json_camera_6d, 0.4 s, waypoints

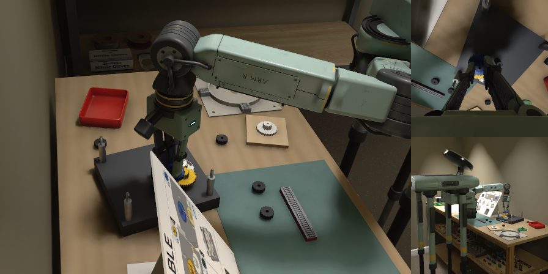R -64 52 881, -8 77 63, -78 -44 45, 17. Base. Camera 703, 7 -77 -63
{"arm": {"position": [-0.064, 0.052, 0.881], "rotation": [-0.626, 0.455, -0.634, -0.776, -0.442, 0.450], "gripper": 0.017}, "base": [0.000, 0.000, 0.000]}

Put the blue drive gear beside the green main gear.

{"arm": {"position": [-0.063, 0.030, 0.876], "rotation": [-0.629, 0.452, -0.633, -0.774, -0.443, 0.453], "gripper": 0.000}, "base": [0.000, 0.000, 0.001]}
